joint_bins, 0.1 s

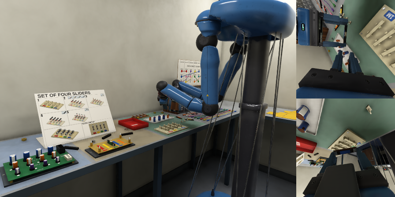R joints -25 13 98 38 -112 81, 392 75 118, -34 48 -81, -68 -72 -14, 66. L joints 16 -12 127 44 -98 27, 412 151 147, 36 -61 -70, -35 61 -71, 22. Torso joints 753. Base. Camera -473 1162 408, 72 -68 -15, -68 -73 2

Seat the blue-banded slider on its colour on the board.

128 135 115 137 140 146 154 128 128 128 128 128 128 58 128 128 128 128
